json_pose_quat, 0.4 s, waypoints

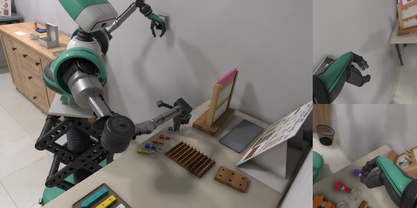R 468 -162 36, -7 5 -100, 41 91 1, 7, tips 15 36 124, 24 58 125, 6 58 125, -10 41 58, -21 40 53. L 445 424 331, 6 -2 -100, -100 5 -6, 21, tips 15 -29 124, 24 -65 125, 7 -65 125, -10 -40 66, -22 -39 59. Base. Camera 192 -1067 738, 16 84 -52, 99 -14 6
{"right": {"position": [0.468, -0.162, 0.036], "rotation": [0.039, -0.210, -0.977, -0.015], "gripper": 0.007, "thumb": [0.015, 0.036, 0.124], "index": [0.024, 0.058, 0.125], "middle": [0.006, 0.058, 0.125], "ring": [-0.010, 0.041, 0.058], "little": [-0.021, 0.040, 0.053]}, "left": {"position": [0.445, 0.424, 0.331], "rotation": [0.015, -0.689, 0.724, -0.030], "gripper": 0.021, "thumb": [0.015, -0.029, 0.124], "index": [0.024, -0.065, 0.125], "middle": [0.007, -0.065, 0.125], "ring": [-0.010, -0.040, 0.066], "little": [-0.022, -0.039, 0.059]}, "base": [0.000, 0.000, 0.000]}

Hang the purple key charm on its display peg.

{"right": {"position": [0.516, -0.123, 0.082], "rotation": [-0.136, -0.246, -0.958, 0.058], "gripper": 0.000, "thumb": [0.016, 0.048, 0.119], "index": [0.023, 0.053, 0.123], "middle": [0.006, 0.052, 0.122], "ring": [-0.010, 0.042, 0.056], "little": [-0.021, 0.041, 0.051]}, "left": {"index": [0.023, -0.065, 0.125], "ring": [-0.010, -0.041, 0.066], "little": [-0.022, -0.040, 0.059]}}
